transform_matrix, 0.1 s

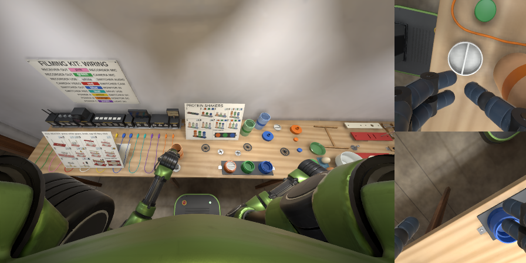R 190 -521 200, 0 0 -100, 48 88 0, 88, tips 0 -53 145, 12 52 147, -12 52 147. L 351 141 106, -6 -1 -100, 99 11 -6, 8, tips 0 13 146, 12 -12 147, -12 -13 146. Base. Camera 98 -1 955, 51 0 -86, 0 -100 0
right matrix: -0.875 0.484 0.002 0.190 0.484 0.875 0.002 -0.521 0.000 0.002 -1.000 0.200; gripper: 0.088; thumb: 0.000 -0.053 0.145; index: 0.012 0.052 0.147; middle: -0.012 0.052 0.147
left matrix: -0.111 0.992 -0.064 0.351 0.994 0.110 -0.011 0.141 -0.004 -0.065 -0.998 0.106; gripper: 0.008; thumb: 0.000 0.013 0.146; index: 0.012 -0.012 0.147; middle: -0.012 -0.013 0.146
base: 0.000 0.000 0.000

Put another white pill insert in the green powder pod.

right matrix: -0.875 0.484 0.001 0.190 0.484 0.875 0.003 -0.521 0.001 0.003 -1.000 0.200; gripper: 0.089; index: 0.012 0.053 0.147
left matrix: -0.143 0.986 -0.084 0.350 0.990 0.143 -0.011 0.150 0.001 -0.085 -0.996 0.055; gripper: 0.009; middle: -0.012 -0.012 0.146
